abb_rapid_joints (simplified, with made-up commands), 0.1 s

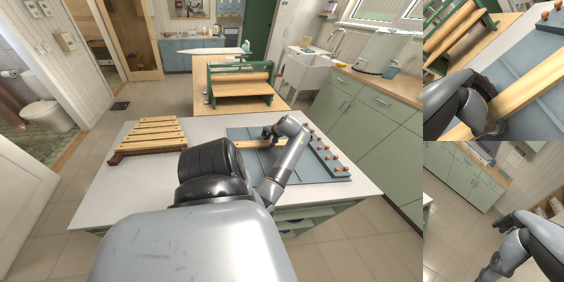R joints 80 53 -44 95 -117 94 -129, 586 -68 339, 0 0 -100, 100 0 0, 96, tips 17 -13 122, 29 106 123, 6 107 125, -18 107 121. L joints 25 -2 48 95 -42 -82 39, 439 585 41, 0 -1 -100, -7 -100 1, 45, tips 17 -16 124, 26 -78 125, 6 -77 124, -13 -41 67. Torso joints 710. Base. Head 83 45. Camera 60 81 587, 8 71 -70, 99 -12 0
T_ROB_R: MoveAbsJ [79.7,53.2,-44.2,94.7,-116.5,93.8,-129.3], v10, fine, tool0;
T_ROB_R: g_MoveTo 96.0;
T_ROB_R: Set_thumb [16.8,-12.7,121.9];
T_ROB_R: Set_index [29.1,106.0,123.5];
T_ROB_R: Set_middle [5.6,107.0,124.6];
T_ROB_R: Set_ring [-18.0,106.8,121.1];
T_ROB_L: MoveAbsJ [25.4,-1.5,48.0,94.7,-42.5,-82.2,39.3], v10, fine, tool0;
T_ROB_L: g_MoveTo 45.5;
T_ROB_L: Set_thumb [16.6,-15.5,123.5];
T_ROB_L: Set_index [26.3,-77.6,124.9];
T_ROB_L: Set_middle [5.6,-77.4,124.3];
T_ROB_L: Set_ring [-13.1,-40.5,66.8];
Set_torso [709.7];
Set_base [0.0,0.0,0.0];
Set_head [83.1,44.7];

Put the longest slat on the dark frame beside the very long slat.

T_ROB_L: g_MoveTo 42.4;
T_ROB_L: Set_thumb [16.6,-18.5,123.5];
T_ROB_L: Set_index [26.3,-74.6,124.9];
T_ROB_L: Set_middle [5.6,-75.4,124.3];
T_ROB_L: Set_ring [-13.2,-40.5,66.9];
